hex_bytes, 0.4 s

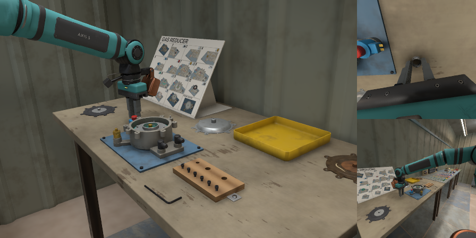R -173 354 1045, 0 100 0, -70 0 71, 26. Base. Camera 383, -2 34 94, 100 5 0

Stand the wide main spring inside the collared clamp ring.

983494589800800800CA2800800800
